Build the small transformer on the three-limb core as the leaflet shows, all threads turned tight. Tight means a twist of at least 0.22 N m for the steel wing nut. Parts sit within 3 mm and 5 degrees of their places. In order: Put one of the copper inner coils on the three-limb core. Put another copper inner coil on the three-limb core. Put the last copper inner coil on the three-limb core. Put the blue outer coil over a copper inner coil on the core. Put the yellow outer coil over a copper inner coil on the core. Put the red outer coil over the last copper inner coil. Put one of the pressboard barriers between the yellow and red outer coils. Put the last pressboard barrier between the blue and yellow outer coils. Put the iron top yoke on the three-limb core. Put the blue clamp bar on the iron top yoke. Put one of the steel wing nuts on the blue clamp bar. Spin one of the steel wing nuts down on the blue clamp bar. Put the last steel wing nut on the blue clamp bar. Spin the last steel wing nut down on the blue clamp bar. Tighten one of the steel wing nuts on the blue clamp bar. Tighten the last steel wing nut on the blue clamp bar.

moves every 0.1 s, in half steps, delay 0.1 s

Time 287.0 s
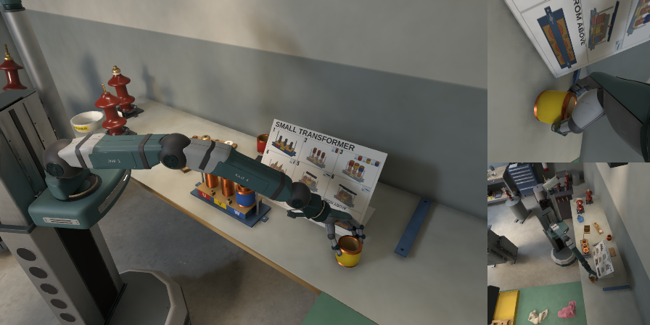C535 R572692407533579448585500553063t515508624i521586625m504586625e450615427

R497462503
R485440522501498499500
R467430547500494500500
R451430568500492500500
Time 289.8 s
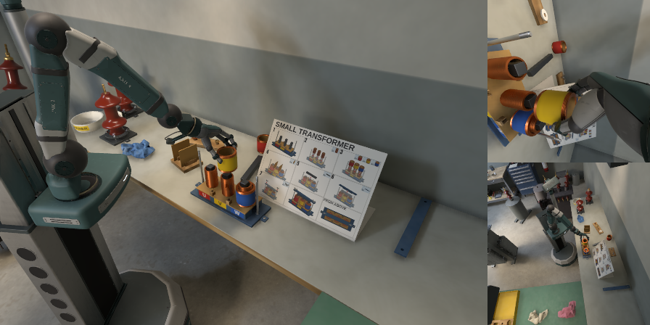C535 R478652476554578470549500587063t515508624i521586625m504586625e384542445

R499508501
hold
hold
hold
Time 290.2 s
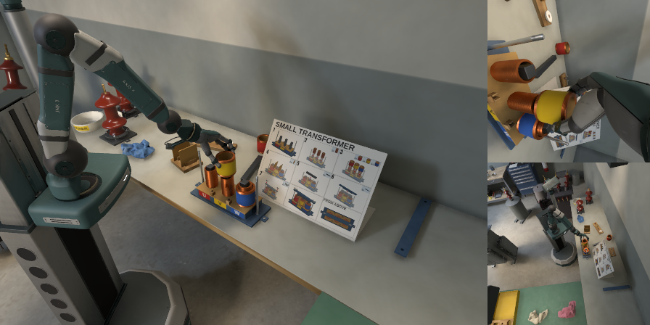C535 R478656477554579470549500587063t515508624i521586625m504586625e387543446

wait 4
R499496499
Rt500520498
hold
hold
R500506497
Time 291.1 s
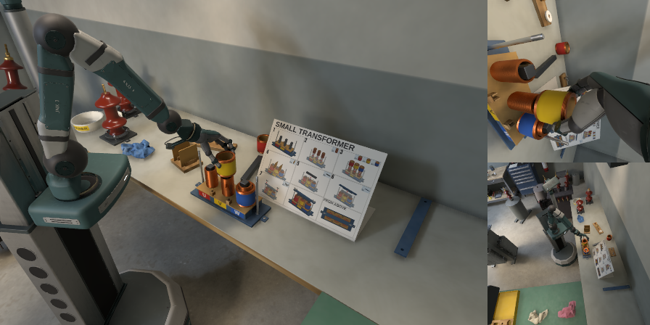C535 R478656477554579470549500587063t515508624i521586625m504586625e387543446

R500516497
R501526499
R500532500
R499538499
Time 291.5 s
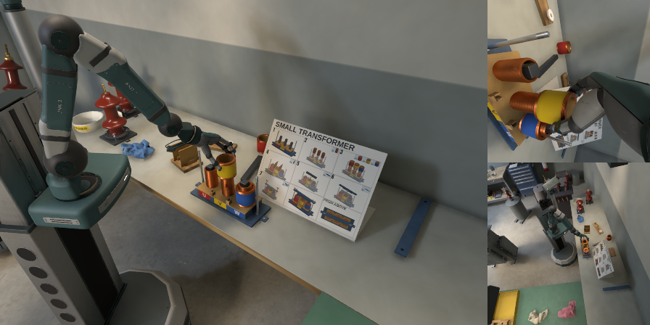C535 R478660476554579470549500587063t515508624i521586625m504586625e390544447

R497546500
R499554499
R500558500
R500552500
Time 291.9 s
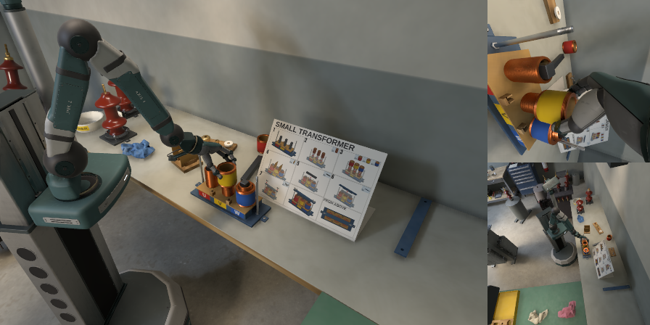C535 R478671476554579470549500587063t516508624i521586625m504586625e403549452

R497540500
R497528500
R497520500
R500508500
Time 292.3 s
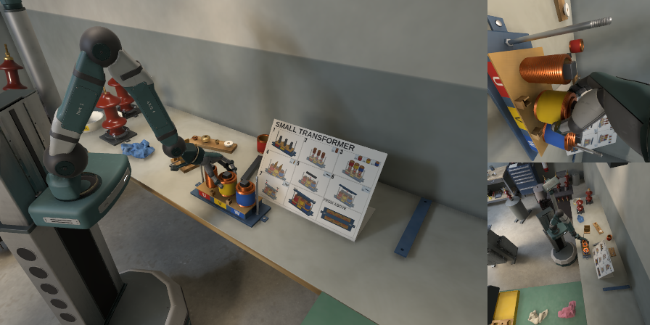C535 R478679476554579470549500587063t516508624i521586625m504586625e408553454

hold
R499498499
hold
R500500500t499515499i499490500m501495500
Rt500505500i500497500m500498500
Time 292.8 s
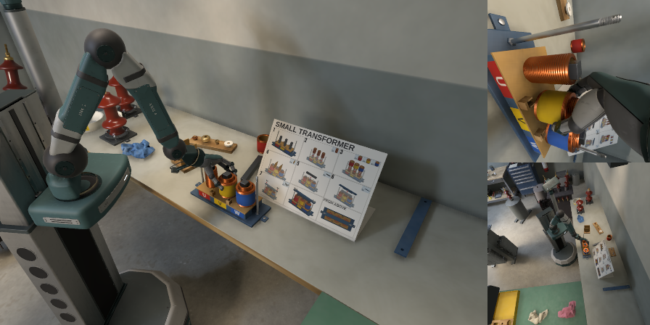C535 R478681476554579470549500587064t515507624i521586625m504586625e410554455

Rt500499500i500501500m500501500
Rt500497500i500503500m500503500
R499500499t500495500i500505500m500505500
Rt500492500i500509500m500508500
Rt500494500i500506500m500506500
Rt500497500i500503500m500503500
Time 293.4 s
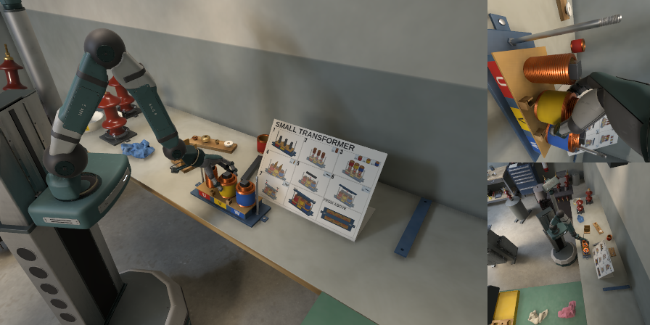C535 R478681476554579470549500587080t515499624i521594625m504594625e410554455

hold
hold
R500480500
R501456501
R508430509506504503500
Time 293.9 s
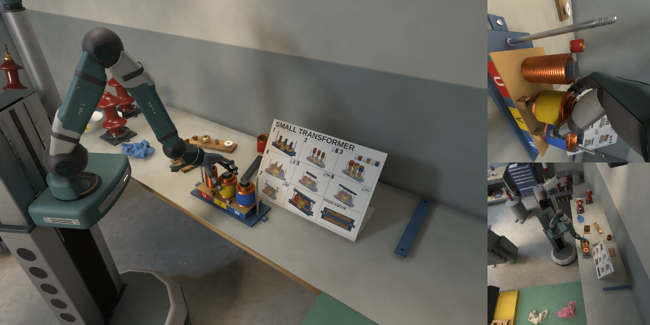C535 R478678477554579470549500587081t515499624i521595625m504594625e409553454

R518416519511508506500
R534418534520514509500
R545428545525520512500t500498500i500502500m500502500
R549438553529522514500
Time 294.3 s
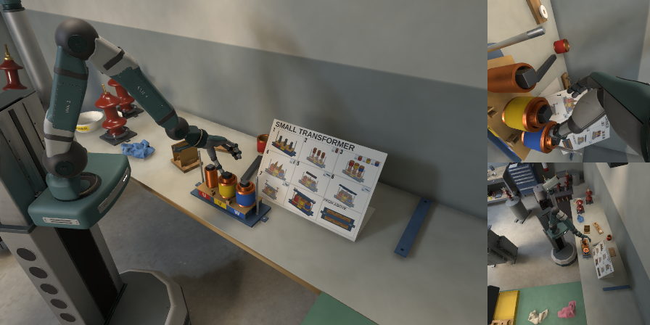C535 R482662482548584474555494583081t515499624i521595625m504594625e397547450

R548438557529522514500m500502500
R545438559529522514500
R543440561528522515500
R542448562529522517500
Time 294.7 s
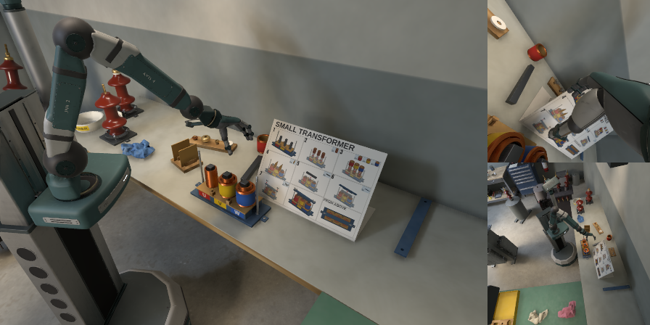C535 R493648495534593488571484569085t515497624i521597625m504596625e396546451

R540454564529522517500
R539468565528522515500
R537482566528522515500
R539496568528522515500
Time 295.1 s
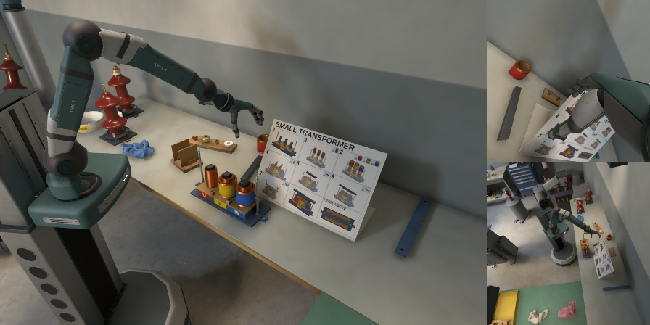C535 R501641509521598503583481553085t515497624i521597625m504596625e401549455

R536510568528522515500
R536528568528522515500
R535542569528522515500
R533554570526522516500
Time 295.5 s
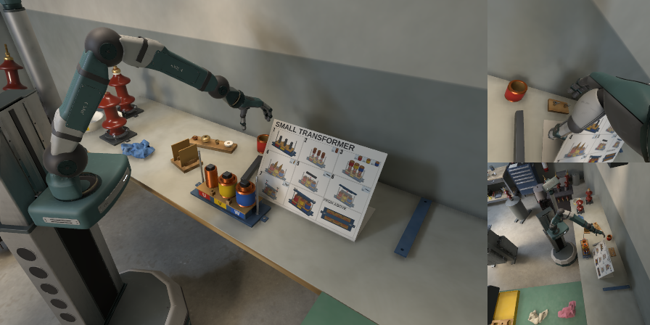C535 R507645522512598517591482537085t515497624i521597625m504596625e408554460

R532562572528522518500
R529568575528522518500
R524570576528522518500
R523570577526522516500
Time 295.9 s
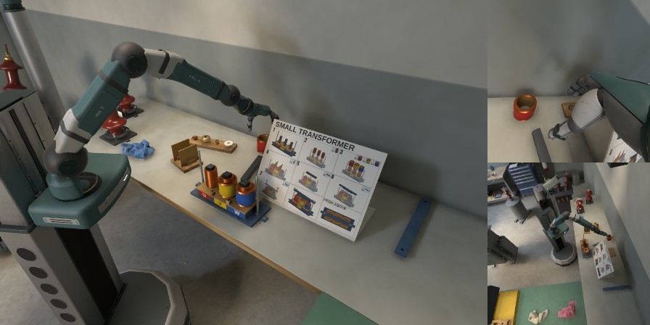C535 R514660540503593536598491517085t515497624i521597625m504596625e421570472

R522566573525522518500
R516554559521518513500
R510536543514512509500
R505516520
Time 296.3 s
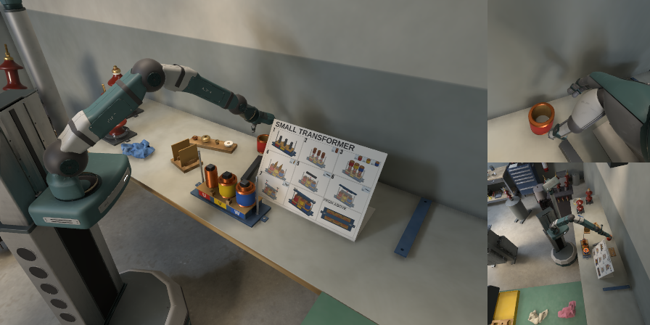C535 R517670552499588548600499504085t515497624i521597625m504596625e426580478

R503506506503502500500
R500500500
hold
R499500499500500500500
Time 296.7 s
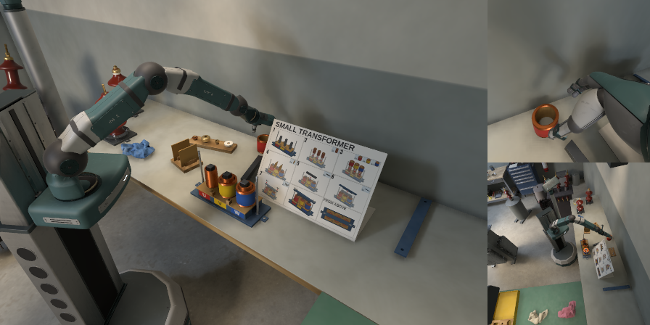C535 R518671554499587550600500503085t515497624i521597625m504596625e427583480

hold
hold
R500498500
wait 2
R500512506
R500526514500498500500
R498548527500496500500
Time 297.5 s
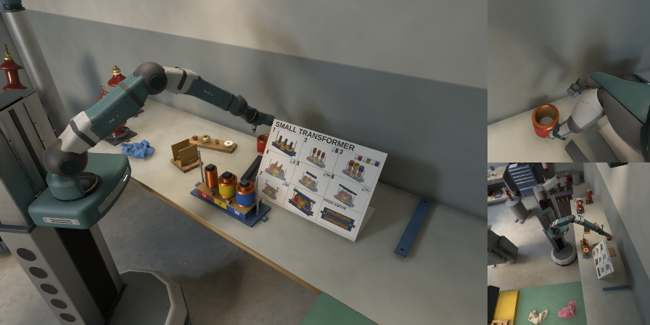C535 R518672554499587550600500503085t515497624i521597625m504596625e427584480

R497564535500496500500
R497568538500496500500
R499562534500496500500
R499546525
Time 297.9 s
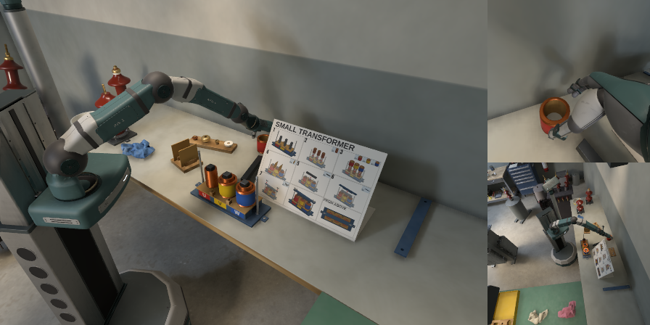C535 R517685562497587550600500506085t515497624i521597625m504596625e430597486

R497530517501498499500
R498512510
R500504503
hold
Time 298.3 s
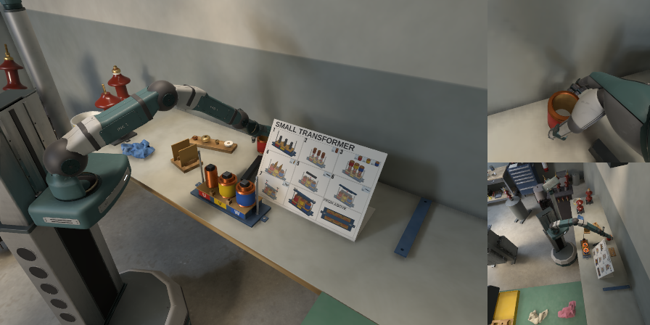C535 R517691565497587550600500507085t515497624i521597625m504596625e431601488

hold
Rt500505500i500495500m500495500
hold
Rt500505500i500495500
Rt500505500i500495500m500495500
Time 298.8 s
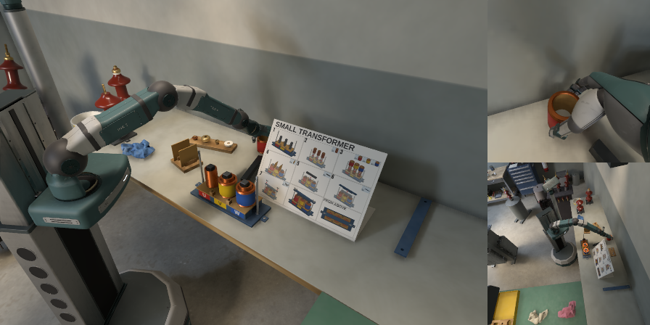C535 R517691565497586550600500507078t515500624i521593625m504593625e431601487

Rt500505500i500495500m500495500
Rt500505500i500495500m500495500
Rt500504500i500495500m500495500
Rt500504500i500501500m500500499
Ri500498500m500499500
Rt500511500i500493500m500497499
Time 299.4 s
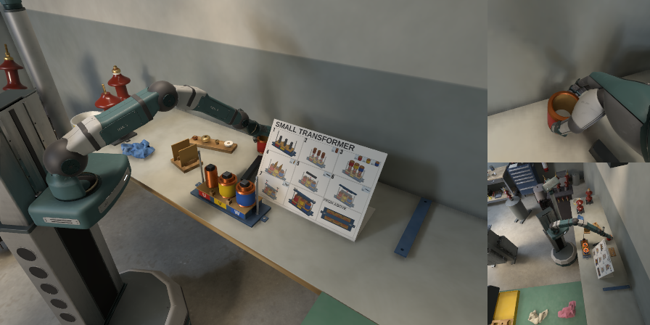C535 R517691565497587550600500507067t515507624i521588625m504588625e431601487

Rt501517499i499487500m500493500
Rt501518499i499487500
Rt501519498i499486499m500492499
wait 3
R499480499
R494462500
R477438505500498500500
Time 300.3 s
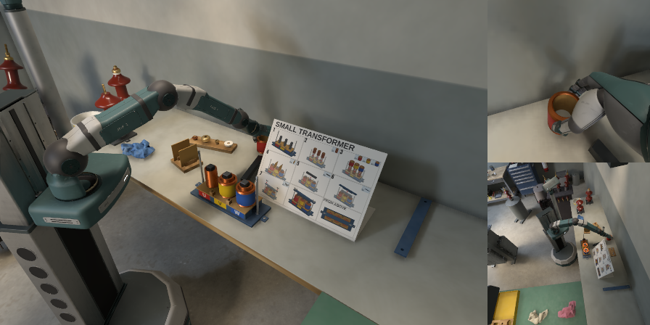C535 R517690565496587550600500507063t514508624i521586625m504586625e431600487

R452426507500494500500
R430422510500492500500
R415428511500490500500
R409434511500490500500
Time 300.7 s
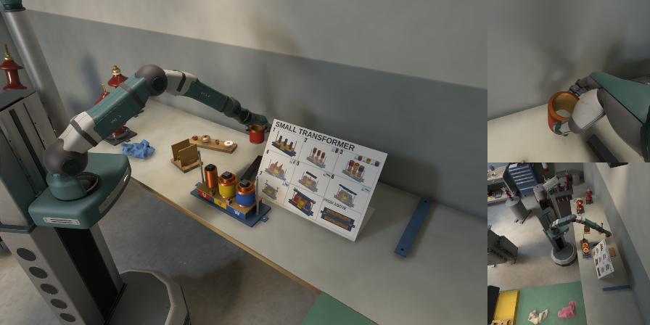C535 R506676566494587550599500511063t514508624i521586625m504586625e425587486

R408434510500488500500
R408432507499488501500
R406430505499488501500
R408430501500490500500
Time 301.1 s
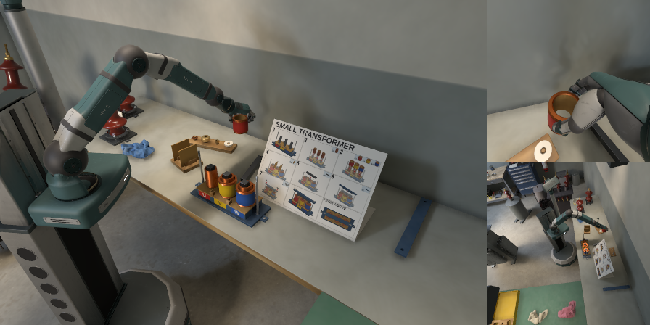C535 R485661568490587549598500520063t514508624i521586625m504586625e411568482

R407430500500490500500
R408430498500490500500
R408430496499488501500
R408430493499488501500
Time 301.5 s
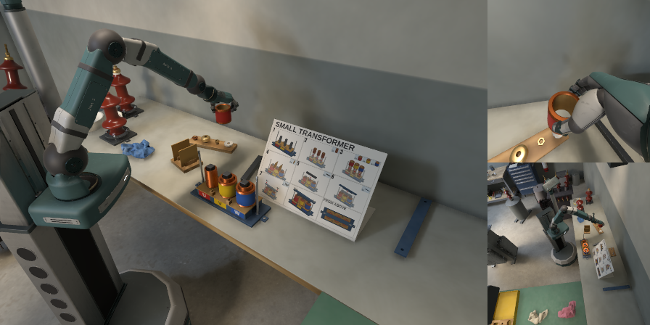C535 R467648567487587548596500527063t514508624i521586625m504586625e399556475

R411430490500488500500
R411430487500490500500
R417434485499490501500
R434444488499492501500
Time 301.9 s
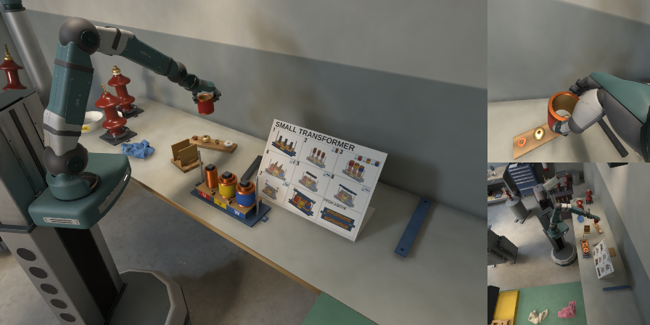C535 R451636565484587547594499534063t514508624i521586625m504586625e389549467

R452460493500494500500
R475478496t504519499
hold
hold
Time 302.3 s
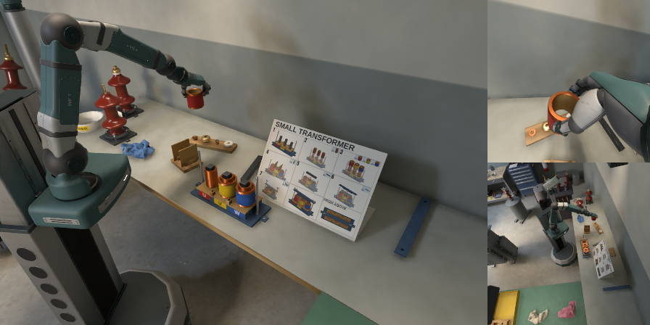C535 R443630563482587547593500537064t515508624i521586625m504586625e383545461

hold
R499496501500500500500
hold
hold
hold
